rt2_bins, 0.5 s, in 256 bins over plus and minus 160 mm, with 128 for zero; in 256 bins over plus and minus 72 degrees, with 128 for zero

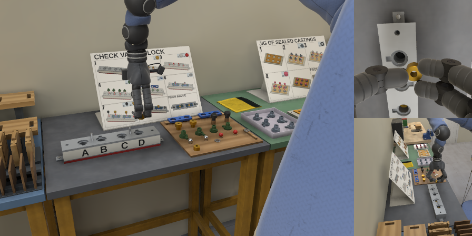R 702 -17 123, -1 -1 -100, -88 48 1, 8, tips 0 -17 159, 15 15 160, -15 13 160. Camera -52 579 520, 65 -65 -39, -71 -70 0

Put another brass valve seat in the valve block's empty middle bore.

0 162 161 91 128 128 137 255 128 128 128 128 128 128 128 128 128
